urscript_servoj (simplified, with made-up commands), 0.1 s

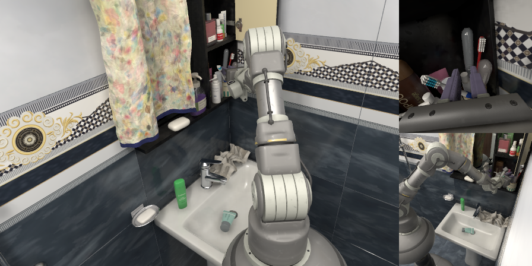R joints 50 40 -4 94 -39 -46 -146, 553 -517 1285, 90 -44 -9, -44 -89 -8, 22. Torso joints 270. Camera -188 476 1744, 58 -62 -53, -76 -65 -8
servoj([0.8651, 0.6943, -0.0689, 1.6430, -0.6735, -0.8063, -2.5517])
rq_move(194)
set_torso([0.270])

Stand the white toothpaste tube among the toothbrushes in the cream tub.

servoj([0.8675, 0.6869, -0.0695, 1.6515, -0.6765, -0.8086, -2.5500])
rq_move(173)
